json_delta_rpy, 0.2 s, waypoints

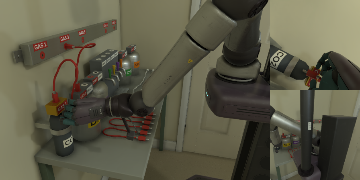R 580 275 177, 89 -42 -20, 43 90 2, 18, tips 17 24 107, 17 70 108, 6 44 74, -10 40 66, -21 39 60. Base. Camera 239 761 508, 23 -88 -41, -97 -26 0

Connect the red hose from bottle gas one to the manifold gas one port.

{"arm": {"position": {"x": 13.2, "y": -7.1, "z": -3.4}, "rotation": {"roll": 0.1, "pitch": -0.1, "yaw": -0.2}, "thumb": {"thumb_x": -0.1, "thumb_y": -0.2, "thumb_z": 0.0}, "index": {"index_x": -0.5, "index_y": 0.2, "index_z": -0.1}, "middle": {"middle_x": 0.0, "middle_y": 0.0, "middle_z": 0.1}, "ring": {"ring_x": -0.1, "ring_y": 0.1, "ring_z": 0.2}, "little": {"little_x": -0.2, "little_y": 0.9, "little_z": -0.8}}, "base": {"forward": -0.2, "left": -0.1, "turn_left": 0.0}}
